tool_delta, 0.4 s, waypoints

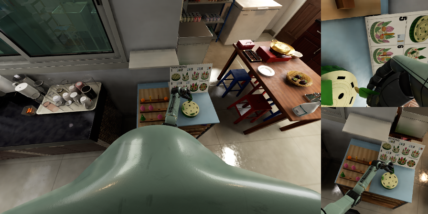R 280 841 595, 78 61 -12, -8 30 95, 7, tips 19 42 149, 31 68 150, 8 68 150, -14 49 75. Camera 952, 0 86 50, 100 0 0

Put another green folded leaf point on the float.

R504502504500500501493t503516495i498492497m499493497r500501497
